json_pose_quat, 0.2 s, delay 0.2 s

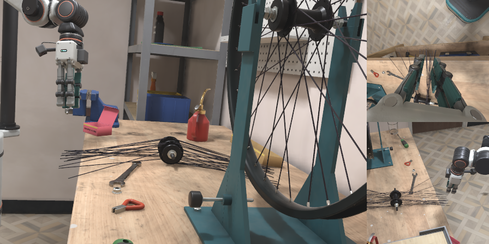R 457 71 139, 23 -19 -96, -38 89 -26, 23. Camera 1302 -673 275, -52 84 -15, 84 54 10
{"arm": {"position": [0.457, 0.071, 0.139], "rotation": [0.092, -0.208, 0.967, -0.117], "gripper": 0.023}}

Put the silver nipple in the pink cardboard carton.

{"arm": {"position": [0.493, -0.010, 0.134], "rotation": [0.034, -0.324, 0.926, -0.190]}}
